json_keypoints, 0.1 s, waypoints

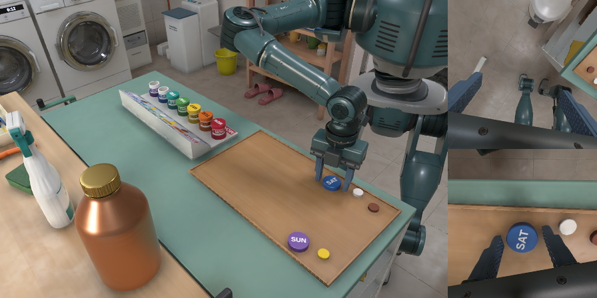R 411 -95 20, 0 1 -100, 12 99 1, 56. L 446 242 235, 0 0 -100, 0 -100 0, 110. Base. Camera 1046 -31 596, -69 -38 -62, -45 89 -5
{"right": {"points": [411.2, -95.9, 140.4, 406.7, -132.7, 20.1, 415.7, -57.4, 20.6]}, "left": {"points": [446.0, 242.5, 354.6, 446.0, 177.5, 234.7, 445.8, 307.5, 234.6]}, "base": [0.0, 0.0, 0.000]}

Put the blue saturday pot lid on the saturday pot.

{"right": {"points": [410.8, -95.7, 140.6, 407.4, -124.7, 20.4, 414.6, -65.3, 20.8]}, "base": [-0.1, 0.1, 0.000]}
